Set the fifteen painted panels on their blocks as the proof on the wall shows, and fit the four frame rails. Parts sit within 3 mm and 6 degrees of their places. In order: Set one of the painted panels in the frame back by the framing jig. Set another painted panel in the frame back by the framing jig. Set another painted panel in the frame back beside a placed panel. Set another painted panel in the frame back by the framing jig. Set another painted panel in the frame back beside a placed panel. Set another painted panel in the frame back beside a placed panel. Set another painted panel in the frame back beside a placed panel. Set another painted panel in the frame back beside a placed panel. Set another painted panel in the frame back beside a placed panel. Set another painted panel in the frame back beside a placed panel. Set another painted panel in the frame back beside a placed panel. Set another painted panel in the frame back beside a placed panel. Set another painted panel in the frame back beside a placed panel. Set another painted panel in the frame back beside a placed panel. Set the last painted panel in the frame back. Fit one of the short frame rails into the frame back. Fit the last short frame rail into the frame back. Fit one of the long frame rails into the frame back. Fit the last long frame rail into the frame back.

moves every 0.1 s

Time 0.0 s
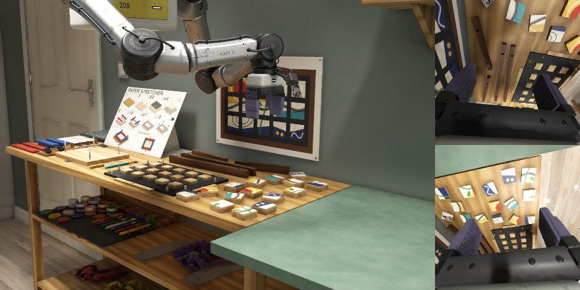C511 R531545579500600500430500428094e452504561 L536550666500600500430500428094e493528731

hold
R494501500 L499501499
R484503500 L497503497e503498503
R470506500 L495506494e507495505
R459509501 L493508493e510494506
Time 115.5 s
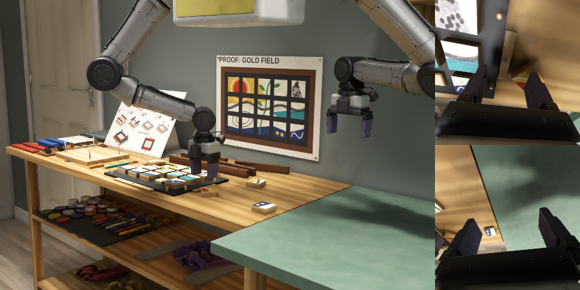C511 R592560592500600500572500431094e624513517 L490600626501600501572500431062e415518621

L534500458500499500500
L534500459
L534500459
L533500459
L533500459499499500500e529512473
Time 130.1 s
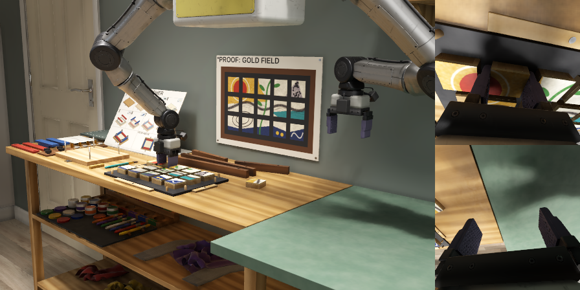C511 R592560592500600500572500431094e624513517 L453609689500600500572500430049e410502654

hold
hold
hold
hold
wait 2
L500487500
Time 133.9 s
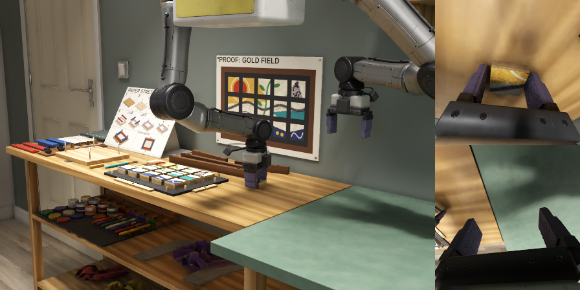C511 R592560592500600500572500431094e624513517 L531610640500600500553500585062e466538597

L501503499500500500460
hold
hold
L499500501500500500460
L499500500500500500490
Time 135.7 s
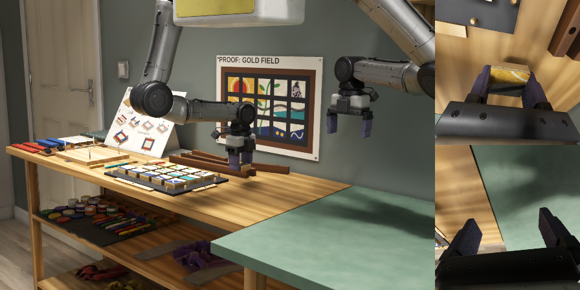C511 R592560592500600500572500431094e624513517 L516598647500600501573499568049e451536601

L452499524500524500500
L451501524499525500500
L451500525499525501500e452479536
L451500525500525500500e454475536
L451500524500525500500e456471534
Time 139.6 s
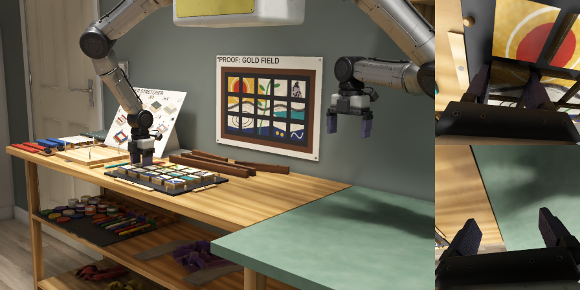C511 R592560592500600500572500431094e624513517 L429609688500600501572500430056e403493654

L500487500
L501476501500499500476
L507477506500495500500
L518486512500489500500
L530492518500482500500
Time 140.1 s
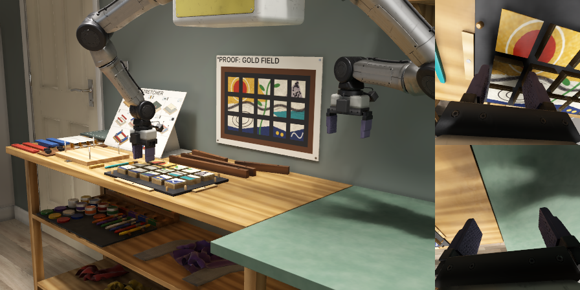C511 R592560592500600500572500431094e624513517 L433600691500600501577500436056e401487657

L538495524500476500500
L543498528500472500500
L545500529500471500500
L545500530500471500500
L545500530500470500500
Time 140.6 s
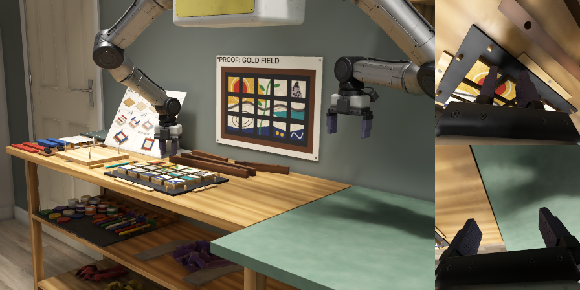C511 R592560592500600500572500431094e624513517 L455599706500600500598500482032e412503657

L546500530500470500500
L546500530500471500500
L546500530500471500500
L545501529501471500500
L543502528501472500500
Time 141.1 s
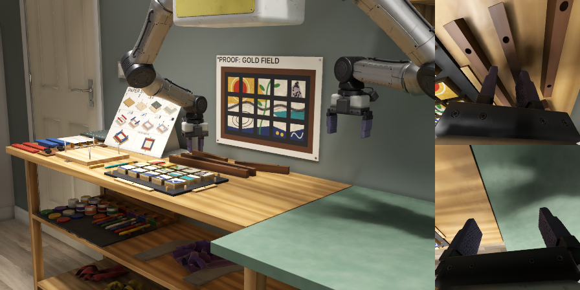C511 R592560592500600500572500431094e624513517 L480599722500600500593500537032e435518663

L538503525500475500500
L529504519500481500500
L519504512501488500500
L509503505501494500500
L503501502
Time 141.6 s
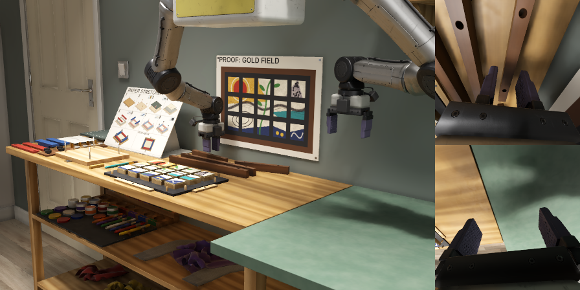C511 R592560592500600500572500431094e624513517 L493601731500600500577500563032e453522668

hold
hold
L500509501
L500518501
L500522500
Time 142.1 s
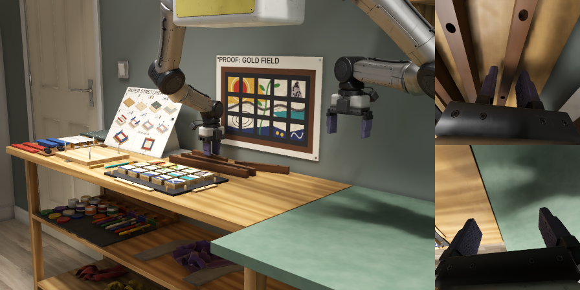C511 R592560592500600500572500431094e624513517 L493606731500600500577500563032e456523668

L500519500500500500468
L500512501
L500505501
hold
hold
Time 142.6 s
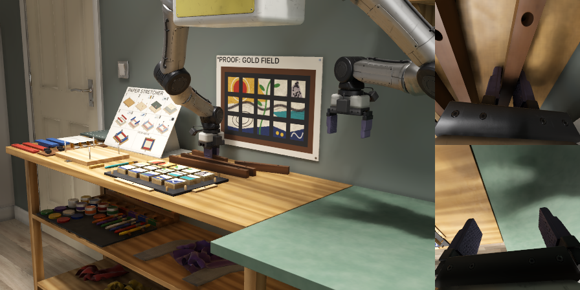C511 R592560592500600500572500431094e624513517 L493611732500600500577500563018e461523669

hold
hold
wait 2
L500484500
L498469499500501500500
L490468496500505500500
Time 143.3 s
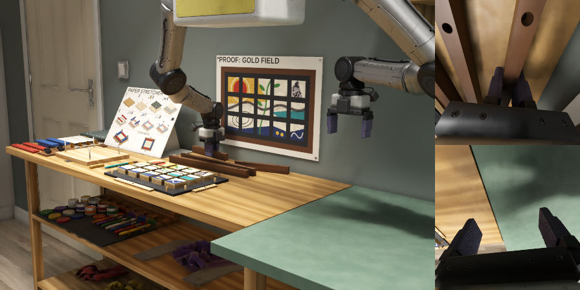C511 R592560592500600500572500431094e624513517 L493604731500600501578500563018e455523668

L481477492499510500500e464491496
L470487486499516500500e458488494
L461492482500521500500e454485491
L456497479500524500500
L455499479500525500500
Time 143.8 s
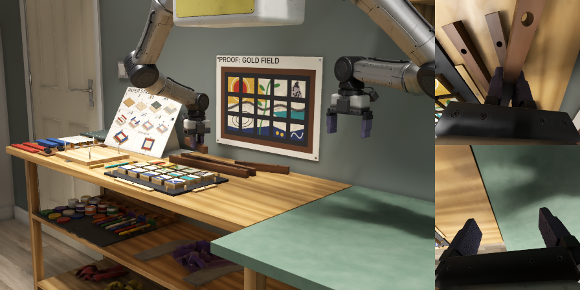C511 R592560592500600500572500431094e624513517 L479597725500600501592500540018e433516664

L454500478500526500500
L453500478500526500500
L453500478499525500500
L454499479499525500500
L453500479500526500500
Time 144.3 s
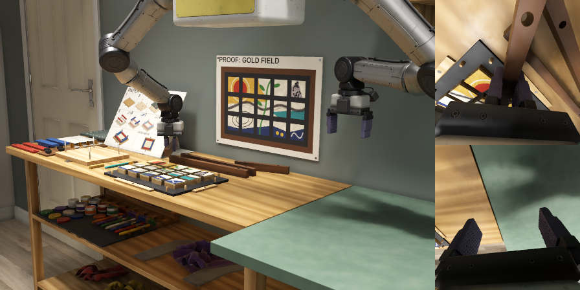C511 R592560592500600500572500431094e624513517 L452597711500600500599500488018e412502659

L453500478500526500500
L454502478500525500500
L455504478500525500500
L457507479500524500500
L460508482500521500500
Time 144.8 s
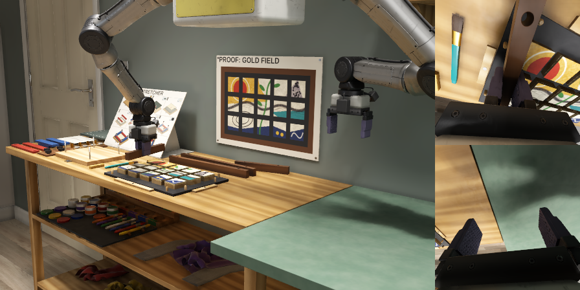C511 R592560592500600500572500431094e624513517 L429598700500600500585500447018e401488656

L470511486500516501500
L480512491500511501500
L491508495500506500500
hold
hold
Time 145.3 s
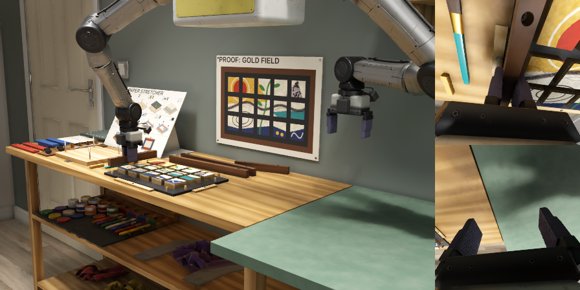C511 R592560592500600500572500431094e624513517 L418603695500600501571500430018e400488654

L500500500
hold
L500503500
L501506499
L501508499
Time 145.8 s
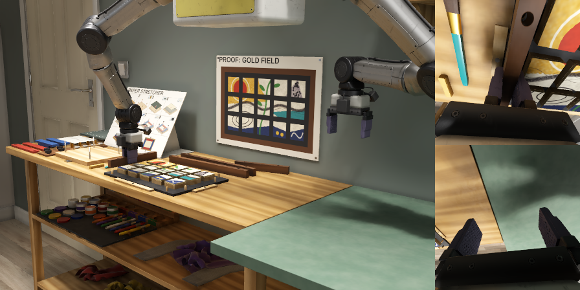C511 R592560592500600500572500431094e624513517 L418605695500600500571500430018e400489654

L501509500
L500510501
L500510500
hold
L500502500
hold
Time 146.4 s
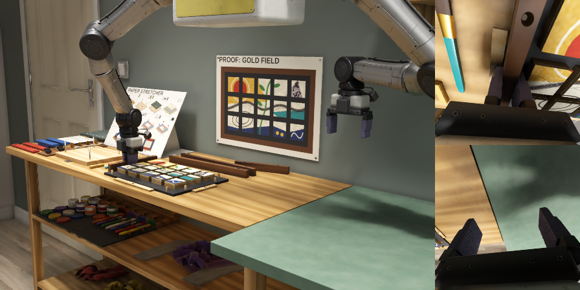C511 R592560592500600500572500431094e624513517 L418609695500600500571500430018e403494653

hold
L500501500500500500510
L500500500500500500508
hold
hold
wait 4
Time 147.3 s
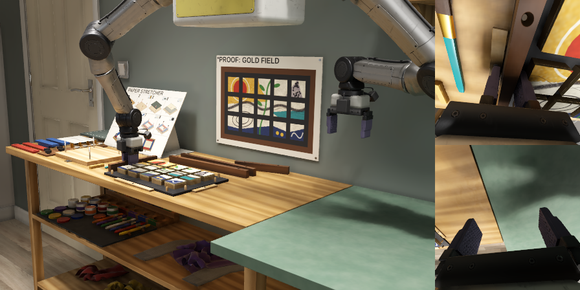C511 R592560592500600500572500431094e624513517 L418609695500600500571500430026e403494653

L499481500
L501466500500500500506
L509473501500503500500
L521492500500506500500
L535500498499510500500
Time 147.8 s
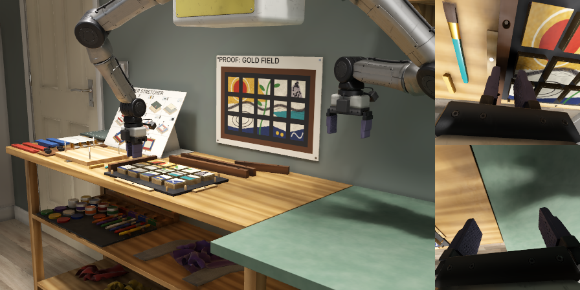C511 R592560592500600500572500431094e624513517 L424599695500600500567500426026e399485656

L544500499499513500500
L549500500500515500500
L551500499500516500500
L552500498500516500500
L552500499500516499500
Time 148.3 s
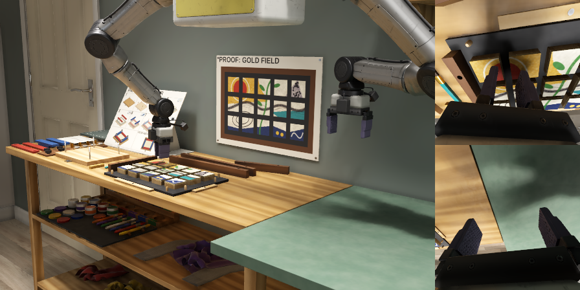C511 R592560592500600500572500431094e624513517 L450599694500600500543500410032e405493659

L553500499500516499500
L552500499500515500500
L552500499500515500500
L552500499500516500500
L552500499500516500500
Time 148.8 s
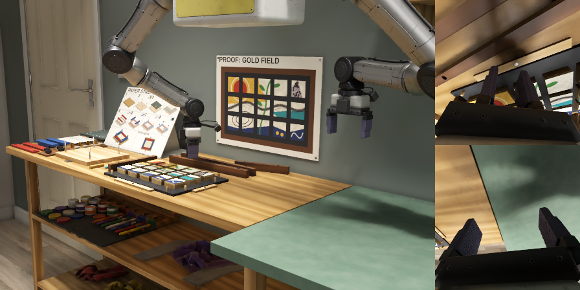C511 R592560592500600500572500431094e624513517 L479599694500600500515500401032e418505663

L553500499500516500500
L552500499500516500500
L552500499500516500500
L552500499500515500500
L552499499500515500500
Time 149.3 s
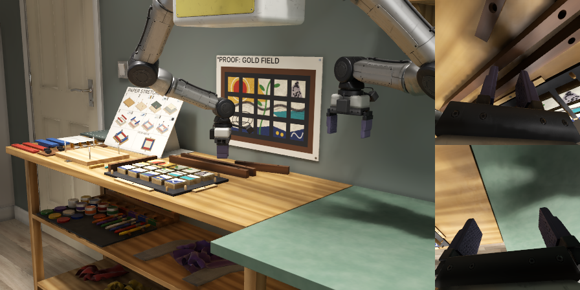C511 R592560592500600500572500431094e624513517 L507599694500600500485500401032e437516666

L551500499500516500500
L551501499500516500500
L549502498500515499500
L544503499500513499500
L533504499500510500500
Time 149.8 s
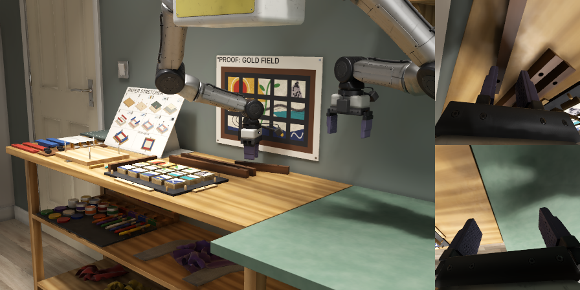C511 R592560592500600500572500431094e624513517 L533600694500600500459500409032e459523670

L522504500500507500500
L510503500
hold
hold
L500510500
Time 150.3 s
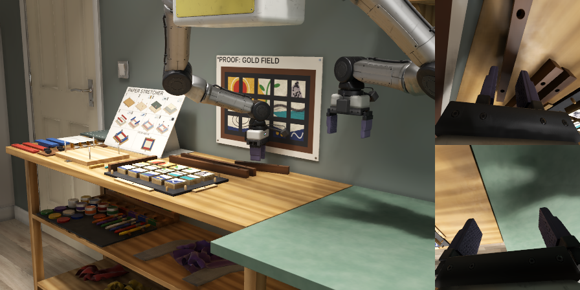C511 R592560592500600500572500431094e624513517 L537601693500600500455500411032e465524670

L500519501
L501521500
L500518500500501500469
L500512500
L500506499
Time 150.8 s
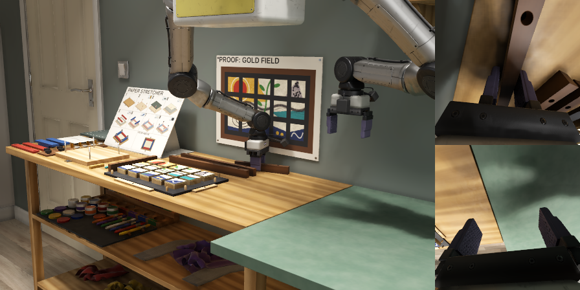C511 R592560592500600500572500431094e624513517 L537611694500600500455500411022e470526668

hold
hold
hold
hold
L499484500
L498469499500501500500
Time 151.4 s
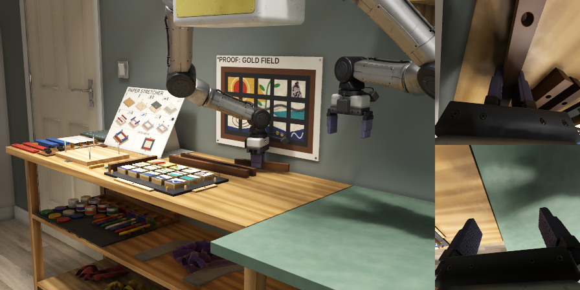C511 R592560592500600500572500431094e624513517 L537606693500600500454500411018e468525668

L493469494500507500500
L487478485500514500500
L478486474500524500500
L471492467500531500500
L467497463500535501500
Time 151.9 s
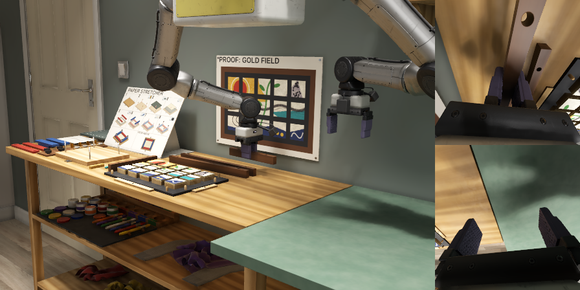C511 R592560592500600500572500431094e624513517 L528597683500600501428501431018e453520671

L466500460499537501500
L466500460499538500500
L465500460499538500500
L465500460500538500500
L466501460500538500500
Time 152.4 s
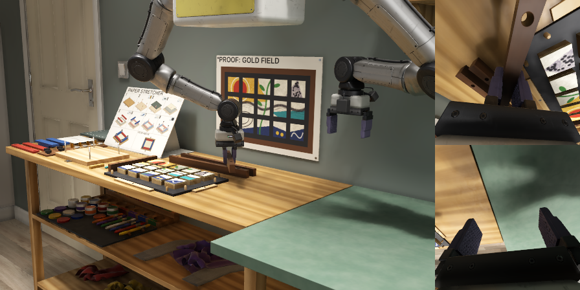C511 R592560592500600500572500431094e624513517 L508597659500600501400500502018e438512673

L465502460500538500500
L465504461500537500500
L468506462499535500500
L471509466499532501500
L478511475500524500500
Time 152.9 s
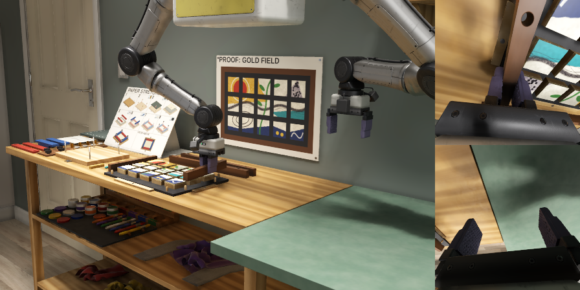C511 R592560592500600500572500431094e624513517 L492600641500600500419500558018e431509672

L485512483500516500500
L493508491500508500500
hold
hold
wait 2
L501502500
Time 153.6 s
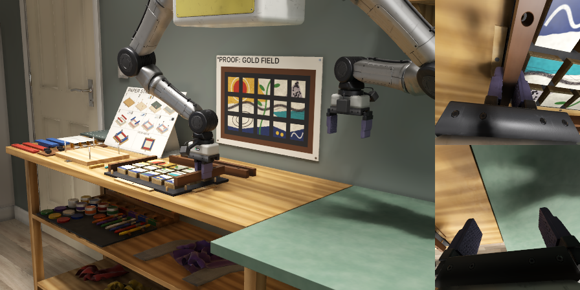C511 R592560592500600500572500431094e624513517 L488603636500600500429500570018e430510670

L501505500
L501508500
L500509500
L499510501
L500509500
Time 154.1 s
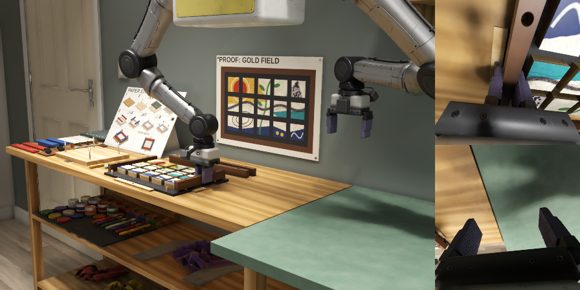C511 R592560592500600500572500431094e624513517 L488608636500600500428500570018e432512669

L500506500
hold
L500501500500500500500
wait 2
L500501500500500500510
L500500500500500500508
hold
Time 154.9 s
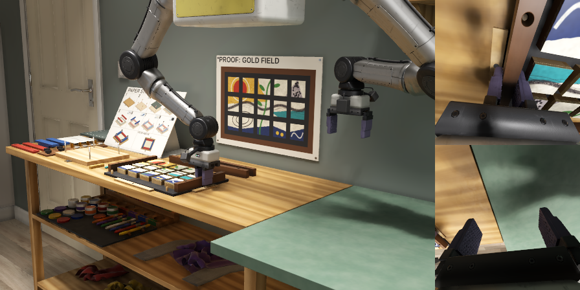C511 R592560592500600500572500431094e624513517 L488609636500600500429500570023e432512669

hold
hold
hold
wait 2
L500481500
L500466501500499500506
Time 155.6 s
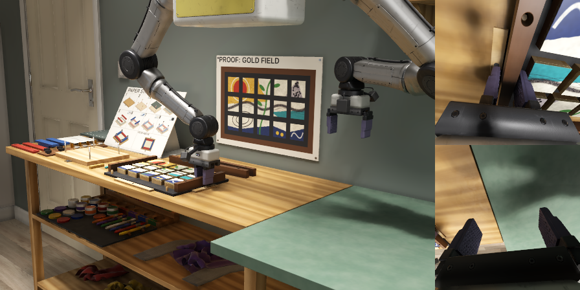C511 R592560592500600500572500431094e624513517 L488608636500600500429500570026e431511670

L501473510500494500500
L503490519500488500500
L505498531500480500500
L506500540500473500500
L506500546500470500500
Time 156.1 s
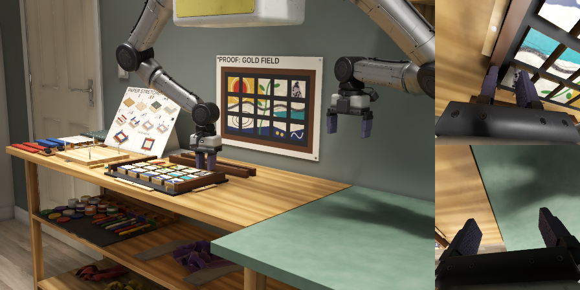C511 R592560592500600500572500431094e624513517 L490599646500600500415500552032e429505674

L508500548500469500500
L508500549500468500500
L507499549500468500500e501497503
L506499548500468500500
L507500547500468500500
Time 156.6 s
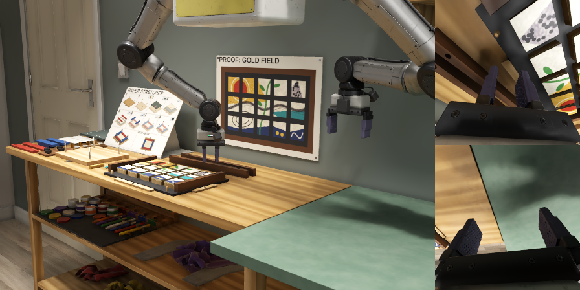C511 R592560592500600500572500431094e624513517 L493599675500600500401500489032e429502677

L508501548500468500500
L508502548501469500500
L507503546501470500500
L506504541500473500500
L505505531500480500500
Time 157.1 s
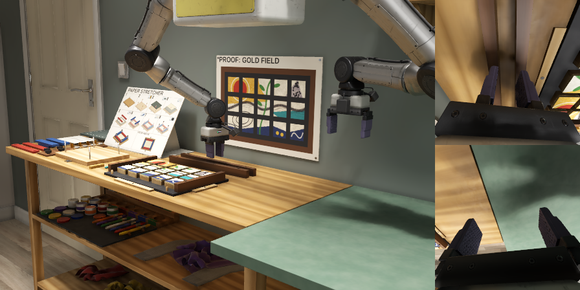C511 R592560592500600500572500431094e624513517 L497600698500600500420500441032e435505679

L503505520500487500500
L501504510500493501500
hold
L501500500501500500500
L500500499
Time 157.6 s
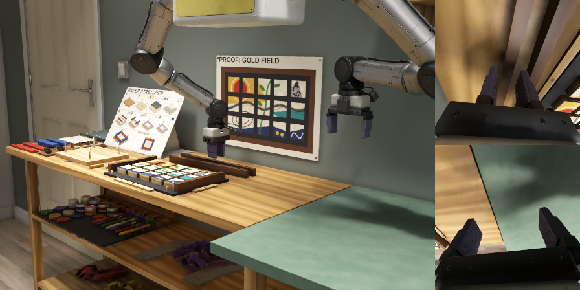C511 R592560592500600500572500431094e624513517 L498601705500600500431500427032e438506679

hold
L499501500
L499509500
L500517500
L501521499
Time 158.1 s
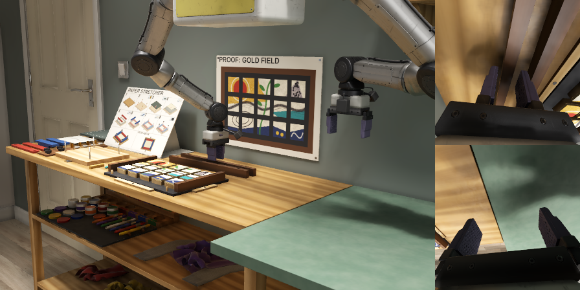C511 R592560592500600500572500431094e624513517 L498605705500600500431500428032e440508678

L500519500500500500469
L499512500
L500505500
hold
hold
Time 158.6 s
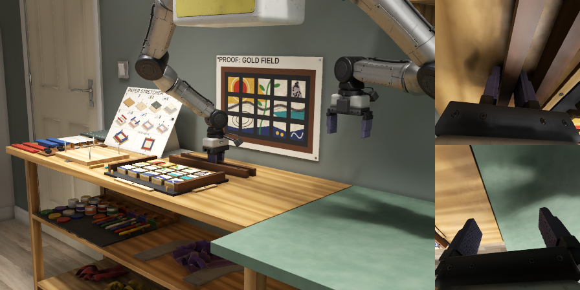C511 R592560592500600500572500431094e624513517 L498611705500600500431500428021e443511677

hold
L500500500
hold
hold
L500484500
L499468499
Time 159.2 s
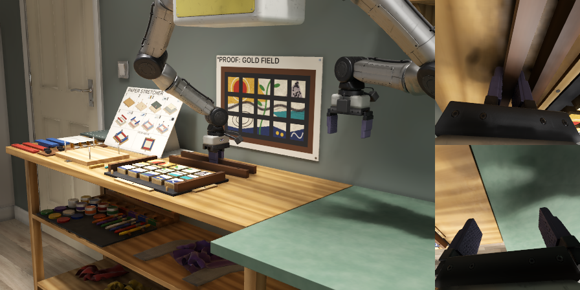C511 R592560592500600500572500431094e624513517 L498606705500600500431500428018e441510677

L492467496
L484477489
L473488480499501500500
L464495474
L460503471
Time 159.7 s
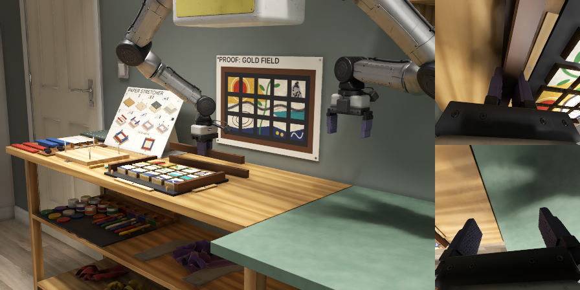C511 R592560592500600500572500431094e624513517 L485598696500600500430500428018e427499678

L461509472
L471513478
L482514487500501500500
L492509494
hold
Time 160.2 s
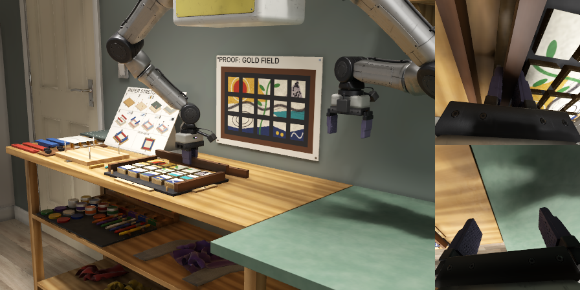C511 R592560592500600500572500431094e624513517 L474604687500600500430500429018e420497674

hold
hold
L500501499
L499503498
L499505497
L499506499
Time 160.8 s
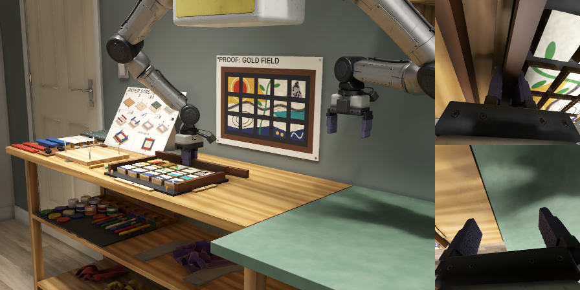C511 R592560592500600500572500431094e624513517 L473605686500600500430500429018e421498674

L499506500
L500506501
L500507500
L500507500
L501504500
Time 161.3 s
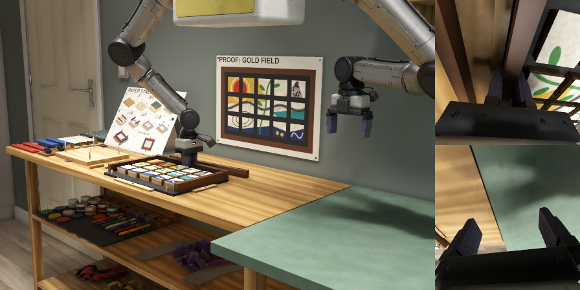C511 R592560592500600500572500431094e624513517 L473609686500600500430500429018e422500673

hold
hold
L500501500501500500510
L500500500501500500507
L500499501500500500500
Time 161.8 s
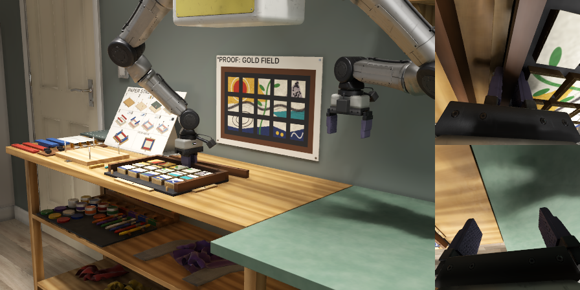C511 R592560592500600500572500431094e624513517 L473609686500600500430500429021e422500672

hold
hold
hold
hold
hold
L500482499
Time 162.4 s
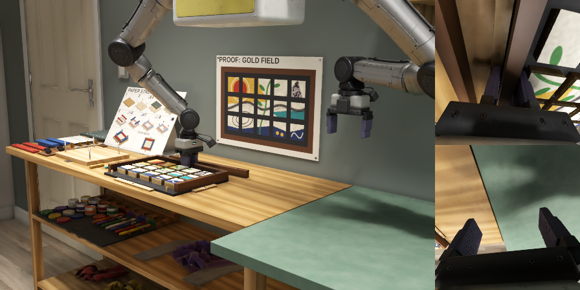C511 R592560592500600500572500431094e624513517 L473608687500600500430500429025e422500673

L503467501500499500507
L517476512500497500500
L533495521500496500500
L540505522500495500500
L533505519500495500500
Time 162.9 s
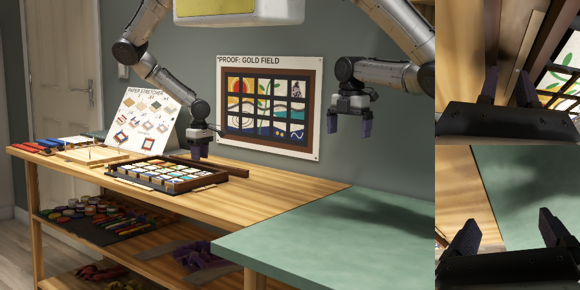C511 R592560592500600500572500431094e624513517 L483600692500600500433500426031e426500676

L518503512
hold
hold
hold
hold
